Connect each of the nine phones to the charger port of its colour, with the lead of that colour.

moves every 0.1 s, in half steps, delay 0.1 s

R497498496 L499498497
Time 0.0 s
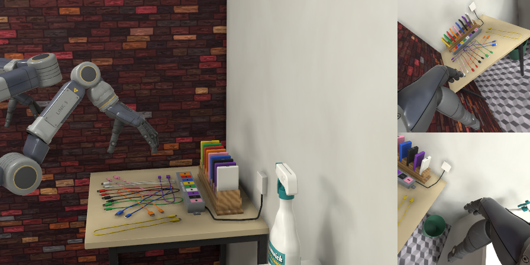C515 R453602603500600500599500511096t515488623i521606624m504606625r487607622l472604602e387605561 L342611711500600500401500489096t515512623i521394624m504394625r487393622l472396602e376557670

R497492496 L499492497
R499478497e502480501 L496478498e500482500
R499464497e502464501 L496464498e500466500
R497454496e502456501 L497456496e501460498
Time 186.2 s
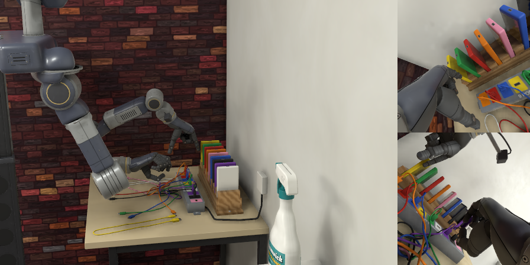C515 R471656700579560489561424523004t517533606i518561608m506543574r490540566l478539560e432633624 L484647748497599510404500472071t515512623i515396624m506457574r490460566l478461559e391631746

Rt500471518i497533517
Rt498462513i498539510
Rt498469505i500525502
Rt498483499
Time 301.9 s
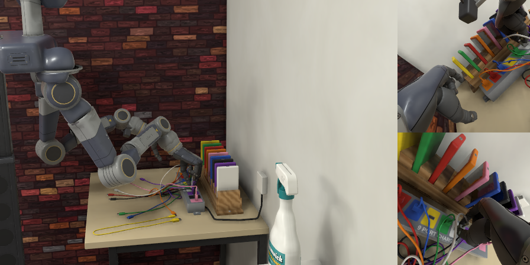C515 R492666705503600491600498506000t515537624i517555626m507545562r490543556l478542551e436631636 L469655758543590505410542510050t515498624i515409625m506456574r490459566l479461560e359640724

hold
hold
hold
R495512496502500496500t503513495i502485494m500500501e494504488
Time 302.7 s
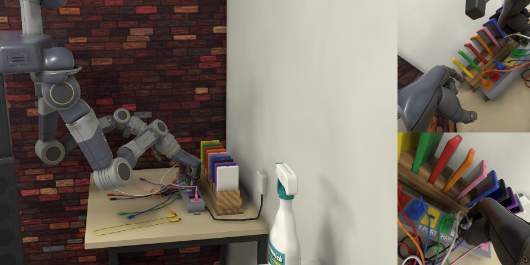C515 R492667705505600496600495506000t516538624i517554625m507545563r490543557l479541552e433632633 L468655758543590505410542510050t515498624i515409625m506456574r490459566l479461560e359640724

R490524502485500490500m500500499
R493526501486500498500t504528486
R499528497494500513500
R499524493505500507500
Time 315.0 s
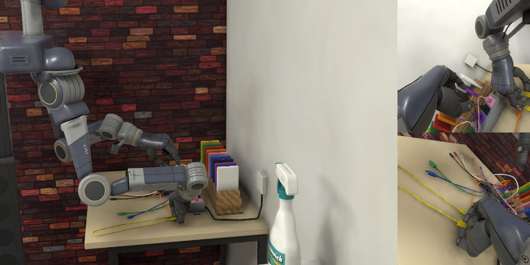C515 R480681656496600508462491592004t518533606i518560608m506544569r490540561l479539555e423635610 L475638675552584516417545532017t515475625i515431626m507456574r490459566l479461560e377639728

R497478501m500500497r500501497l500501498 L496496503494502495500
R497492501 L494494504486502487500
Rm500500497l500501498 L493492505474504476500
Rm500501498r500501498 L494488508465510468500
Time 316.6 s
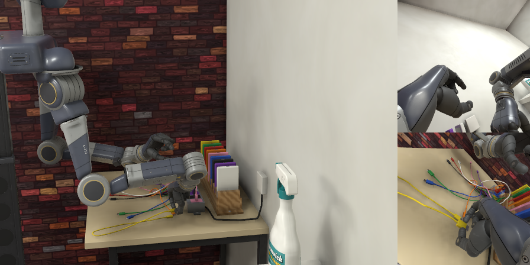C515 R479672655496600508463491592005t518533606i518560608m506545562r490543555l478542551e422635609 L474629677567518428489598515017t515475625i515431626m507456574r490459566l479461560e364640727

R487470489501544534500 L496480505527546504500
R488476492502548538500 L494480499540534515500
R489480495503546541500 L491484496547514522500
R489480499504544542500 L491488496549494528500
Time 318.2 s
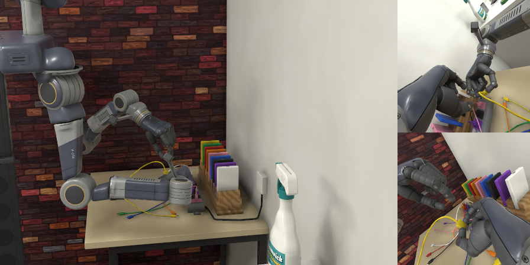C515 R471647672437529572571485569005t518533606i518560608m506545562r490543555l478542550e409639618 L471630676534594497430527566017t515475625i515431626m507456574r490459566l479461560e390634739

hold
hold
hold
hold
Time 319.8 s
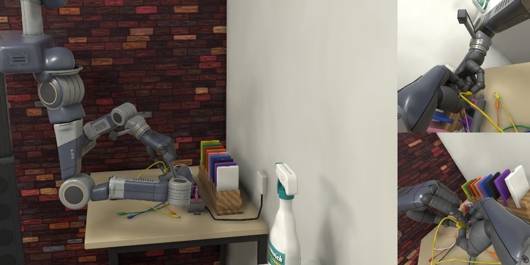C515 R471646673437527573572486568005t518533606i518560608m506545562r490543555l478542550e409639618 L471641672533594500426527561002t515465625i516441626m507456574r490459566l479461560e385636735

Lt500499500
Lt500493498i501507498r500500499
Lt501487496i502513496m500500497r500500497l500499498
Lt501484495i502515494l501500497
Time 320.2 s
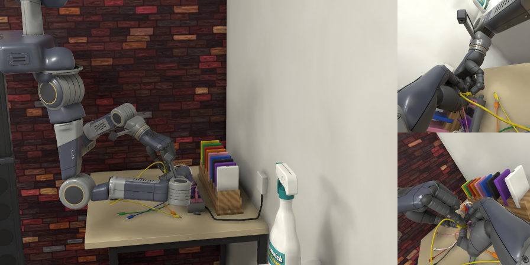C515 R471646673437527573572486568005t517533606i518560608m506545562r490543555l478542550e409639618 L471641672533594500425527560000t515464625i516444627m507456574r490459566l479461560e385636735

Lm500500497r500500497l501499497
Lm500500497r500500497l501499497
Lm500500497
Lm500500497r500500497l500500498
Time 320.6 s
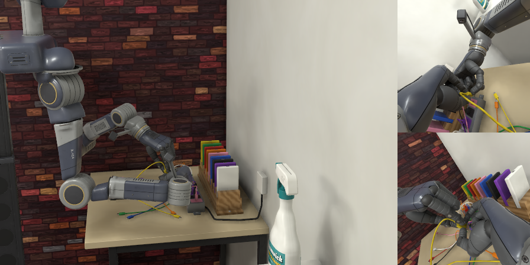C515 R471646673437527573572486568004t517533606i518560608m506545562r490543555l478542551e409639618 L471641672533594500425527561000t515463625i516445626m507456570r490459562l479460556e385636735

Lm500500497r500500497l500500498
hold
Rt501505497i501494497 Lm500500497r500499497l500499498
Rt500502499i500498499
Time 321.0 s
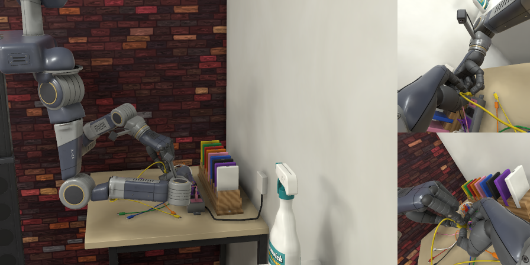C515 R471646673437527573572486568004t517533606i518560608m506545562r490543555l478542550e409639618 L471641672533594500425527561000t515463625i516445626m507456567r490460559l479460554e385636735

R499498497t500499500i500501500 Lm500500497l500499498
R503498495t500498500i500502500 L497496501m500499498r499499499
R508500488t500496500i500503500 L497494501
R519498478t500495501i500504500 L495488502
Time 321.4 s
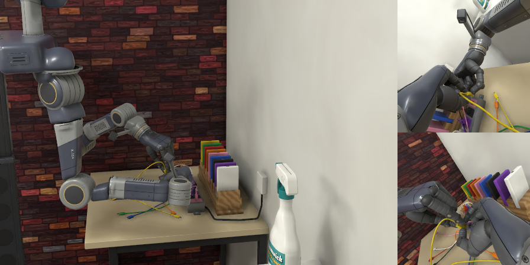C515 R472646672437527573572486567006t517532606i518561608m506545562r490543555l478542550e409639618 L471641672533594500425527561000t515463625i516445626m507456564r490458557l478459551e385636735

R528496469497500501500t499488500i498512499m500499505r500498504l501498504 L494484504m500500499r500499499
R524492474490496502500t497484506i497519505m500498507l500499503 L496482509498498508500
R513490486479488503500t498482513i497523516m500499508r500498507l501498506 L501482521495494515500e532488513
R505488498463480504500t501482516i499518516m500500506r500500504l500499502 L510480536491488523500e542482518
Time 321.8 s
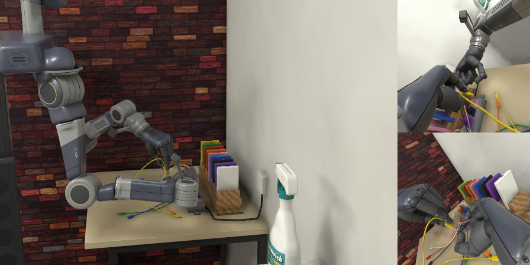C515 R477646666436528572572489569023t516521608i516573609m506544567r490542558l478540553e415638615 L470638673531595500424525560000t515463625i516445626m507455563r490457556l478459551e387635736

R503488504450478503500t501488512m500500505r500500503l501498503 L514478549490484531500
R498488508443478499500t502495505r500500502l501499503 L517476557487482536500
R496490509442482497500t499498502r500500502 L519478558485484535500
R493490510441486494500t500499500r500500502e548474483 L521482559484486534500
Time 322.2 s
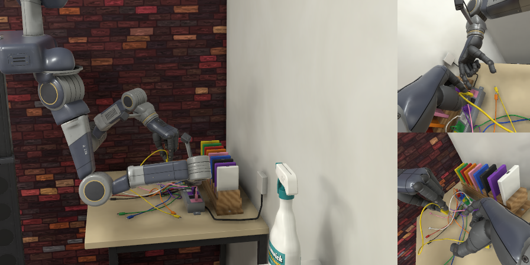C515 R478645666426548548560516578049t516503624i515591625m506544574r490541563l479538557e426634610 L473634682511599494414512550000t515463625i516445626m507455562r490457556l478459551e397631739

R489492510443490490500t499499500r500500502e544474486 L520486560482486533500
R488496512444496482500l500501501 L520490565480486533500
R487498514445500476500r500499501 L521494568480486533500
R487498514448502471500 L522502570480484528500
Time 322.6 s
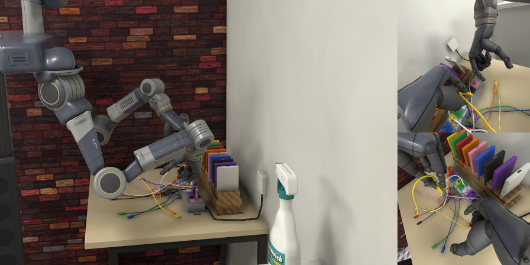C515 R476644666428567517557544569050t515502624i515591625m506544574r490541565l479539559e435629608 L477631695486597481408495540000t515463625i516445626m507455562r490457556l478459551e404625743

R486500511452506466500 L522510570485482522500
R484504510459508460500 L520520565496478513500
R481506511463508456500 L515526556507476503500
R480510508468508451500 L511530543520476496500
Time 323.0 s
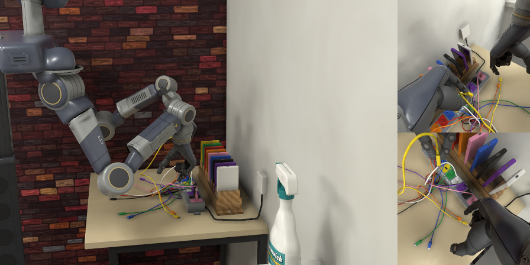C515 R475645668448585492572549549050t515503624i515591625m506544574r490540566l479539560e438628609 L482633709474591468406483528000t515463625i516445626m507455562r490457556l478459551e406623747

R480510508472508447500e482510500 L508530530528476491500
R483512507478506445500e471514495 L507530519533476491500
R484514506485504444500e459520494 L505532513536478490500
R485516504488504446500e443524488 L505532509537480491500
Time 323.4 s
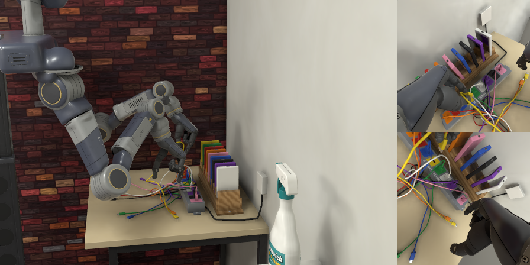C515 R472648670482595475590526536050t515503624i515591625m506544574r490540566l479539560e433630610 L484640717482597481402484507000t515463625i516445626m507455562r490457556l478459551e402625747

R485518504495504446500e442518481 L505532504537480493500
R485516504499502451500e459506465 L505532503537482493500
R486518502504500455500 L504534502535482492500
R486522502510498456500 L506538501536482495500
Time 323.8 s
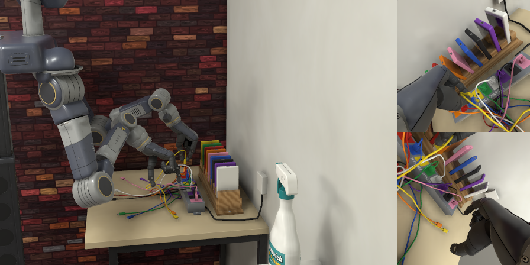C515 R471651670515594470595495532050t515503624i515591625m506544574r490540566l479539560e422634605 L486647719488599503401489491000t515463625i516445626m507455562r490457556l478459551e401627744

R484526501516496457500 L509544500536484495500
R487520498518496467500 L511540501526488497500
R490514497517496477500 L511534501512494499500
R493506501512496488500 L506526501
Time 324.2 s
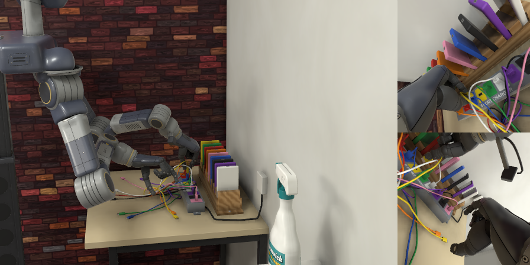C515 R469656671547586480586460531050t515503624i515591625m506544574r490540566l479539560e427628594 L488657721490596528403497476000t515463625i516445626m507455562r490457556l478459551e403627741

R496502500 L499522502
L497514501
hold
hold
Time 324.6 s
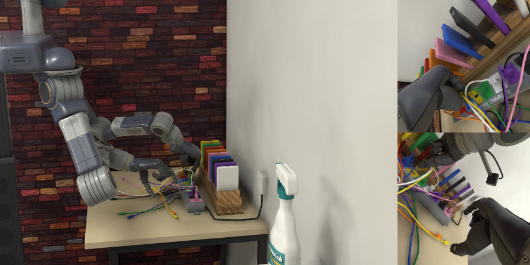C515 R469657671552584486583454530050t515503624i515591625m506544574r490540566l479539560e429626591 L489661721490595529403498475000t515463625i516445626m507455562r490457556l478459551e403627740

hold
L497498501
hold
L497496501
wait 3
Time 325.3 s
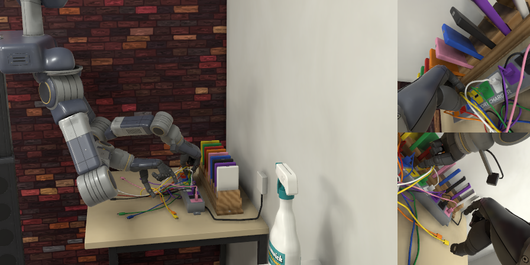C515 R469657671552584486583454530050t515503624i515591625m506544574r490540566l479539560e429626592 L489661721490595529403498475000t515463625i516445626m507455562r490457556l478459551e403627740

L497504501496500498500
L496510503490502497500
L496512505486502498500
L496510505487502498500
L498506504491500500500
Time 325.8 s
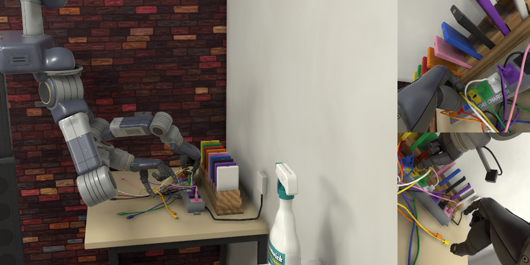C515 R469657671552584486583454530050t515503624i515591625m506544574r490540566l479539560e429626592 L489663721492597523403497476000t515463625i516445626m507455562r490457556l478459551e400629740

hold
L498498499500500500500
hold
hold
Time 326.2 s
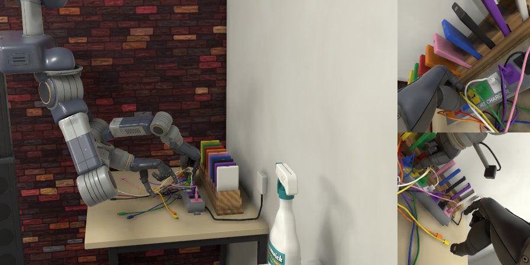C515 R469657671552584486583454530050t515503624i515591625m506544574r490540566l479539560e429626592 L489664721492598519403496476000t515463625i516445626m507455562r490457556l478459551e399629741

L497500501
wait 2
L497502501
L497506501
hold
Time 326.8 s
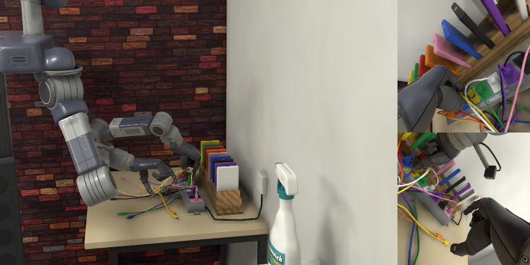C515 R469657671552584486583454530050t515503624i515591625m506544574r490540566l479539560e429626592 L489664721492598520403496476000t515463625i516445626m507455562r490457556l478459551e399629741

L498502499
L499500497499500497500
L498500499496500498500
L496500503490502497500
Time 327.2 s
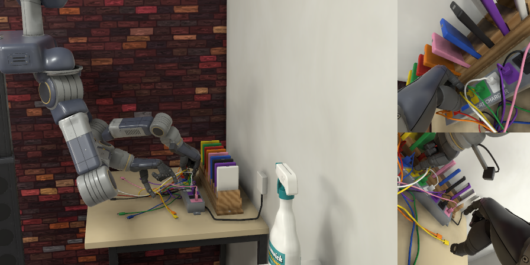C515 R469657671552584486583454530050t515503624i515591625m506544574r490540566l479539560e429626592 L489665721492598519403497476000t515463625i516445626m507455562r490457556l478459551e399629741

L497502507484504497500
L495504511478498494500e477508511
L494506513477486491500
L494508508485486490500
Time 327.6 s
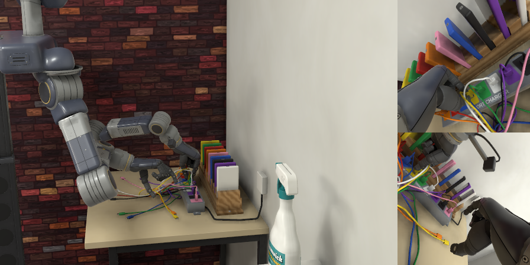C515 R469657671552584486583454530050t515503624i515591625m506544574r490540566l479539560e429626592 L489665722495599509403497477000t515463625i516445626m507455562r490457556l478459551e395631742

L493510501500496491500
L493512501502502496500
L499512506489502508500
L500514509486502511500
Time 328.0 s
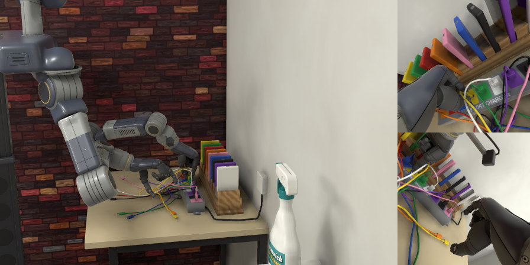C515 R469657671552584486583454530050t515503624i515591625m506544574r490540566l479539560e429626592 L489665722501600503404502473000t514462625i516445626m507455562r490457556l478459551e391633742

L496512503499500502500
L493510497506500496500
hold
hold
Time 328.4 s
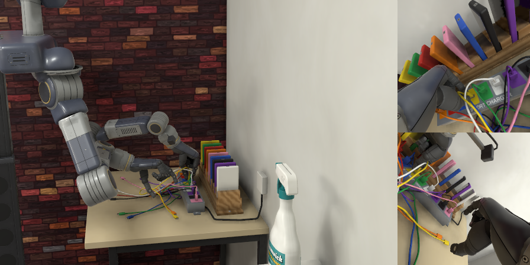C515 R469657671552584486583454530050t515503624i515591625m506544574r490540566l479539560e429626592 L489666723499600500404499473000t514463625i516445626m507455562r490457556l478459551e392632742

hold
L493514497505500498500t502482494i503517494m500500501
L491520496509500495500t504473489i505526488r500500501l500500501
L495522496505500507500t505467484i506532483
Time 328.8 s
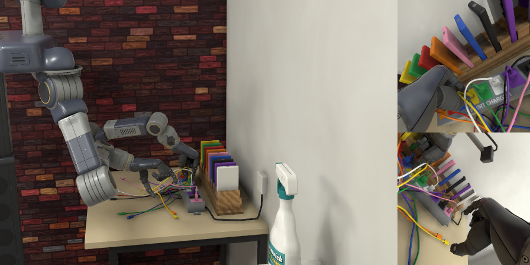C515 R469657671552584486583454530050t515503624i515591625m506544574r490540566l479539560e429626592 L489666723501600502404501473000t514462625i516445626m507455563r490457556l478459551e391633742

L501522498499500517500i507533482r500499500l500499500
L497524501491500505500
L489526504488500488500m500500499l500500499
L489528504491500496500
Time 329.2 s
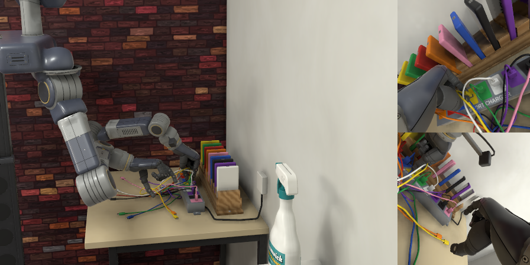C515 R469657671552584486583454530050t515503624i515591625m506544574r490540566l479539560e429626592 L489667723498600501404499473000t513461624i516445626m507455563r490457557l478458551e392632742

L496530500494502513500
L497530496506500512500
L493530492514500502500
R502500501
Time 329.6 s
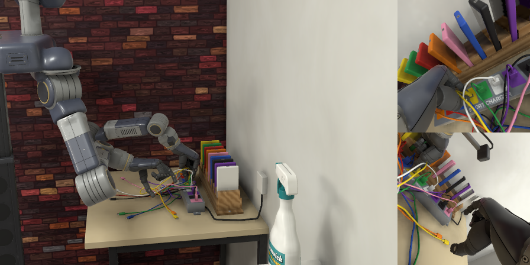C515 R468657671552584486583454530050t515503624i515591625m506544574r490540566l479539560e429626592 L489668723499600499404499473000t513461624i516446626m507455562r490456556l478458551e391632742

L493526497498502504500
L494518499494500504500
L494510499
L495504497
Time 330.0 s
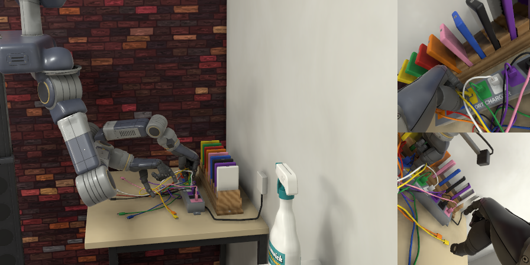C515 R469657671552584486583454530050t515503624i515591625m506544574r490540566l479539560e429626592 L489668723500600501404501473000t512461624i516445626m507455562r490456556l478458551e391633741

L495498497
L495498497
hold
hold
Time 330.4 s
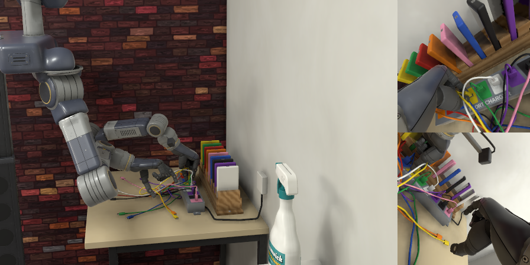C515 R469657671552584486584454530050t515503624i515591625m506544574r490540566l479539560e429626592 L489667723499600500404499473000t512461624i516445626m507455562r490456556l478458551e391633741

L496498498t506471487i506530485m500500501r500501500l500500501
Lt504485494i503515493m500501505r500501502l500500503
Lt503502499i500499498m500501509r500502505l501502506
Lt502508500i499493499m500501507r500502508l501502507
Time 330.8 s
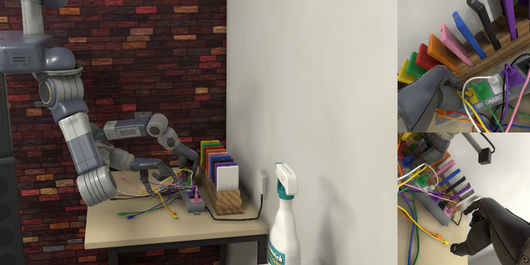C515 R469657671552584486583454530050t515503624i515591625m506544574r490540566l479539560e429626592 L489667723499600501404499473000t513461624i516445626m507455564r490457557l478458552e391633741

Lt502509500i498492499r500501504
Lt502508501i499493500m499500504r500500502l501501503
Lt500503500i499497500m499500505r500500502
Lm499500505r500501503
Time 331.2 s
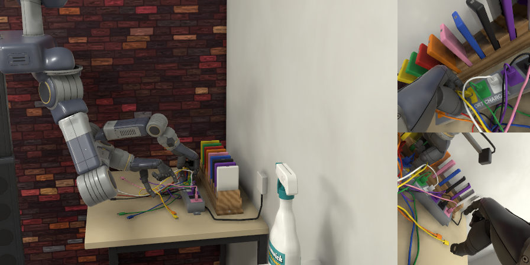C515 R469657671552584486583454530050t515503624i515591625m506544574r490540566l479539560e429626592 L488667723499600501404499473008t515469624i515437625m507456571r490459563l478461559e391633741

Lt499499500i500501500m500500505r500500502
Lt500499500r500500501
Lm500499502
Lm500500501
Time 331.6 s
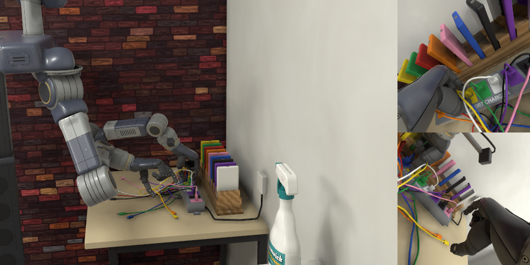C515 R469657671552584486583454530050t515503624i515591625m506544574r490540566l479539560e429626592 L488667723499600501404499473008t515470624i515437625m506457578r490459566l479461559e391633741

hold
Lm500500498
Lm500500497
Lm500500497
Lm500500497
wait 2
L501492494511504505500
L502486492521508508500
L501488494515506505500m500501500
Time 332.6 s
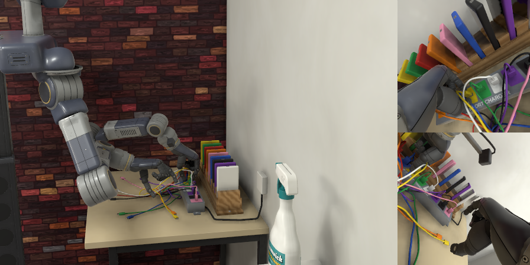C515 R469657671552584486583454530050t515503624i515591625m506544574r490540566l479539560e429626592 L489667723497600504403498474008t515469624i515437625m506456574r490459566l479461559e392632742

hold
hold
hold
hold
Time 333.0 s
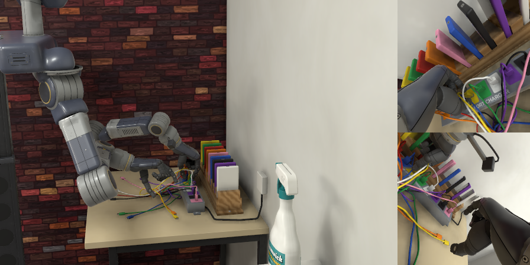C515 R469657671552584486583454530050t515503624i515591625m506544574r490540566l479539560e429626592 L489666722495599510403498477007t515469624i515437625m506457574r490459566l479461559e395631742

L499500502500498500500t500496500i500503500
hold
Lt500496500i500503500
Lt500496500i500504500
Lt500496500
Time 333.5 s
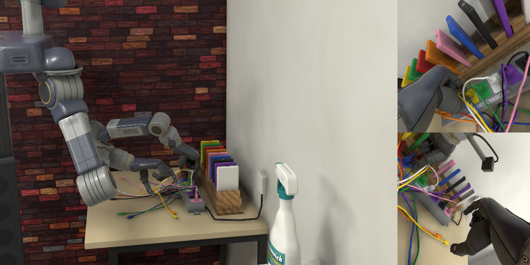C515 R469657671552584486583454530050t515503624i515591625m506544574r490540566l479539560e429626592 L489666722495599510403498476002t515466624i516440625m506457574r490459566l479461559e395631742

Lt500496500i501504500
Lt500501500i501504500
L495506497505496494500t500495499i500504499
L494512495510492489500t501484494i502515494m500500498r500500498l500499498
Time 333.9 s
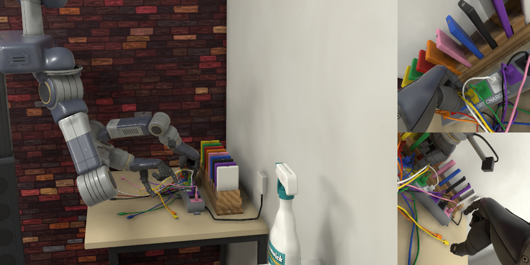C515 R469657671552584486583454530050t515503624i515591625m506544574r490540566l479539560e429626592 L489666722495599510403498476000t515463625i516443626m506457574r490459566l479461559e395631742

L495516496505494503500t503473489i505524488m500500497r500500497l500500497
L500518500498498514500t504468485i506530484m500500497
L498520504492500503500t505469485m500500497r500500497l501500497
L489524504488500488500m500500497r500500497e460518505
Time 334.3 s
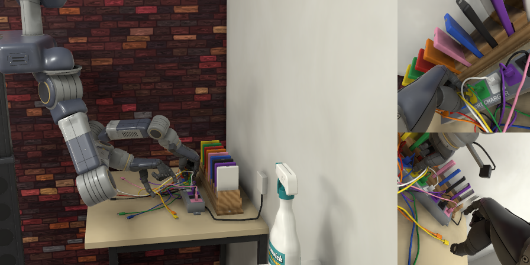C515 R469657671552584486583454530050t515503624i515591625m506544574r490540566l479539560e429626592 L489667722495599513404499472000t514461624i516445625m506457571r490459563l479461557e396630741

L490526506489500495500m500500497l501499498
L496528505494500513500m500500497r500500497l500499498
L496530498506500512500
L495530493514498502500m500500497r499499497l500500498
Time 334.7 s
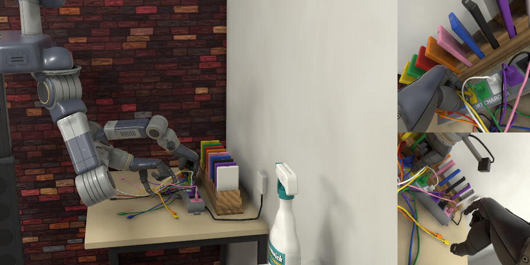C515 R468657671552584486583454530050t515503624i515591625m506544574r490540566l479539560e429626592 L489668722498600507404500472000t514461624i516445625m506456568r491459560l479460554e394631742

L493524497
L495522502497500501500m500500497l500499498
L495514502494502504500
L495506502m500499498r500499499
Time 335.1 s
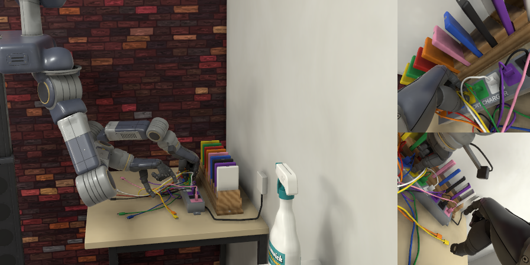C515 R469657671552584486583454530050t515503624i515591625m506544574r490540566l479539560e429626592 L489668722498599512404502472000t513461624i516445625m506456565r490459557l479460552e394631741

L497498501498500504500
L497494501
L496492500
hold
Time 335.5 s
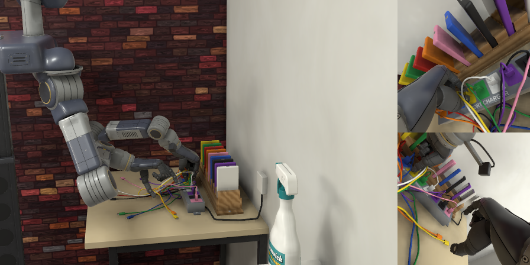C515 R469657671552584486584454530050t515503624i515591625m506544574r490540566l479539560e429626592 L489668722496599511404499472000t514461624i516445625m506455563r490458557l478459551e394631741

hold
Rt500501499i500497497 L497494501r500499499l500499500
Rt501507494i501487483 L497496501t504479491i504521490m500500502r500500501l500500501
Rt501512485 L497494501t502496498i501505497m500502504r500501506l501501503
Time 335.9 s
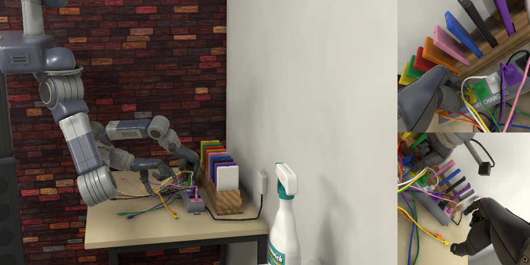C515 R469657671552584486583454530047t515503624i515588623m506544574r490540566l479539560e429626592 L489668722496599511404499472000t514461624i516444625m506455563r490458556l478458551e394631741

Rt500511484i501491487 L497490501t501508500i499493500m500501509r500502505l501502507
Rt500509488i501491496 L498476499t501510500i499491500r500502508l500501504
Rt501511494i501490499 L498462499t500510501i498491501m500500505r500501505
L498446499t500505501i499495501m500500502l500500502
